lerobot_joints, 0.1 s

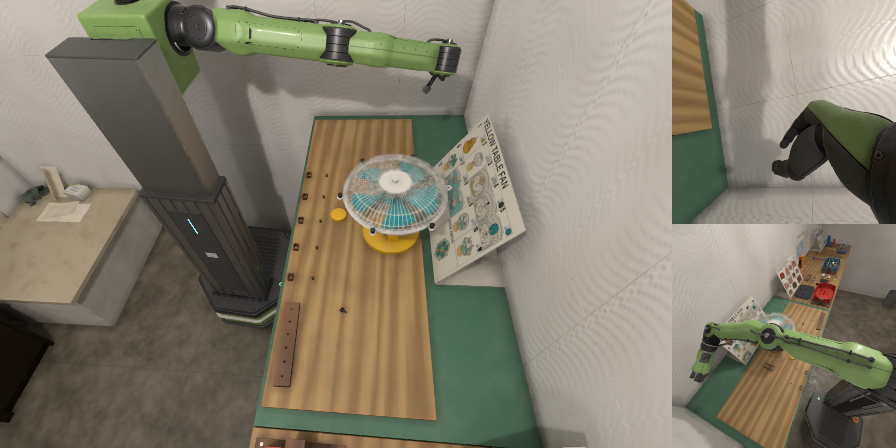R joints -30 85 22 72 36, 313 -784 277, 53 -41 -75, 75 64 17, 11, tips 15 28 124, 16 65 126, 6 44 74, -10 41 66. Torso joints 820. Base. Camera -786 -684 887, 59 16 -79, 17 -98 -7
{"j1.pos": -29.8, "j2.pos": 85.1, "j3.pos": 21.9, "j4.pos": 71.7, "j5.pos": 35.6, "grip.pos": 12, "thumb_x.pos": 15.0, "thumb_y.pos": 27.9, "thumb_z.pos": 124.3, "index_x.pos": 15.6, "index_y.pos": 65.3, "index_z.pos": 125.8, "middle_x.pos": 5.9, "middle_y.pos": 43.5, "middle_z.pos": 74.1, "ring_x.pos": -9.8, "ring_y.pos": 40.6, "ring_z.pos": 66.0, "t1.pos": 820.2, "forward.pos": 0.0, "left.pos": 0.0, "turn_left.pos": 0.0}

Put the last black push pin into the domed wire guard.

{"j1.pos": -29.8, "j2.pos": 85.1, "j3.pos": 21.6, "j4.pos": 71.7, "j5.pos": 35.9, "grip.pos": 12, "thumb_x.pos": 15.5, "thumb_y.pos": 27.8, "thumb_z.pos": 124.0, "index_x.pos": 15.8, "index_y.pos": 65.2, "index_z.pos": 125.8, "middle_x.pos": 5.9, "middle_y.pos": 43.6, "middle_z.pos": 74.3, "ring_x.pos": -9.8, "ring_y.pos": 40.6, "ring_z.pos": 66.1, "t1.pos": 820.2, "forward.pos": 0.0, "left.pos": 0.0, "turn_left.pos": -4.7}
